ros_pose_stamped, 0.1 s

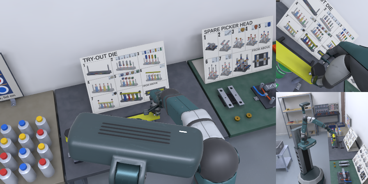R 444 344 203, 1 0 -100, 76 65 0, 33, tips 15 22 124, 21 71 126, 4 70 125. Base. Camera -201 78 1166, 56 30 -77, 46 -89 -1
pose: {position: {x: 0.4439, y: 0.3438, z: 0.2034}, orientation: {x: 0.418, y: 0.908, z: 0.000, w: 0.003}}
gripper: {position: 0.0335}
thumb: {thumb_x: 0.0149, thumb_y: 0.0221, thumb_z: 0.1245}
index: {index_x: 0.0209, index_y: 0.0708, index_z: 0.1256}
middle: {middle_x: 0.0038, middle_y: 0.0703, middle_z: 0.1254}
base: {forward: 0.0000, left: 0.0000, turn_left: 0.000}

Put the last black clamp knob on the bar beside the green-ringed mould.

pose: {position: {x: 0.4417, y: 0.3439, z: 0.2032}, orientation: {x: 0.418, y: 0.908, z: 0.000, w: 0.003}}
gripper: {position: 0.0184}
thumb: {thumb_x: 0.0160, thumb_y: 0.0377, thumb_z: 0.1213}
index: {index_x: 0.0203, index_y: 0.0599, index_z: 0.1233}
middle: {middle_x: 0.0041, middle_y: 0.0654, middle_z: 0.1241}
